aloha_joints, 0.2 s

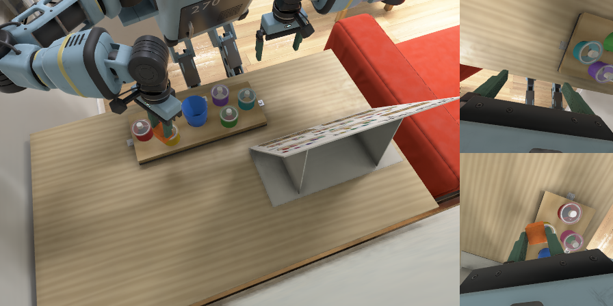R joints 122 69 -86 132 -94 100 -51, 399 -326 141, 7 -17 -98, -92 -39 0, 36. L joints 115 27 -79 134 -86 100 -82, 319 79 141, -1 0 -100, -16 -99 0, 110. Torso joints 366. Base. Camera 784 -329 732, -37 19 -91, 48 88 -1
[2.007, 0.470, -1.370, 2.340, -1.503, 1.738, -1.430, 1.00, 2.131, 1.199, -1.507, 2.302, -1.636, 1.753, -0.885, 0.33, 0.366, 0.000, 0.000, 0.000]

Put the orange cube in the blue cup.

[2.018, 0.469, -1.361, 2.341, -1.491, 1.743, -1.427, 1.00, 2.189, 1.076, -1.515, 2.384, -1.544, 1.775, -0.665, 0.00, 0.362, 0.000, 0.000, 0.000]
